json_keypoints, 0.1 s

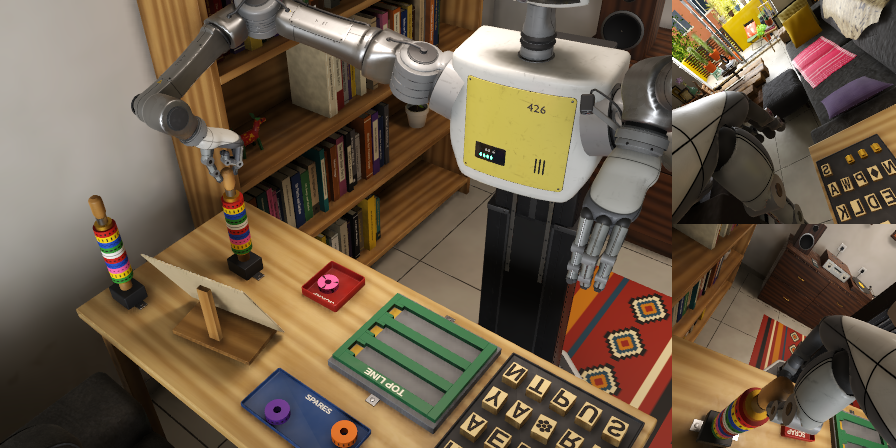R 365 -595 1105, 0 -1 -100, -94 34 0, 13, tips 15 30 134, 17 69 135, 7 49 68, -11 47 60. L 500 246 1339, 0 0 -100, -100 0 0, 104, tips 9 10 133, 25 -112 135, 6 -113 135, -11 -113 131. Base. Camera 1267 375 1990, -62 -46 -63, -55 83 -7
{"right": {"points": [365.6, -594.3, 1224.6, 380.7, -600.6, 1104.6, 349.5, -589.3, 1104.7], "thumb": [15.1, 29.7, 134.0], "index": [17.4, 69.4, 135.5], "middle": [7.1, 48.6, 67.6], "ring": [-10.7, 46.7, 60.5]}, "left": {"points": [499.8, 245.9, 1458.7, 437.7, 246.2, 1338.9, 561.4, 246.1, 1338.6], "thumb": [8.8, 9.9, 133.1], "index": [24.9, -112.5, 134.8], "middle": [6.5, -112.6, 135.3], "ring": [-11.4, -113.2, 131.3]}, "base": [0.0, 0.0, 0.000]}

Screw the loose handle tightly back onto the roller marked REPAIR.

{"right": {"points": [364.8, -594.3, 1224.5, 371.4, -601.7, 1104.5, 357.7, -587.1, 1104.5], "thumb": [16.6, 46.8, 129.3], "index": [19.5, 52.2, 129.9], "middle": [7.1, 48.1, 67.8], "ring": [-10.7, 46.1, 60.6]}, "left": {"points": [500.0, 246.1, 1458.7, 437.9, 246.4, 1338.9, 561.6, 246.4, 1338.6]}, "base": [-0.1, 0.0, 0.000]}
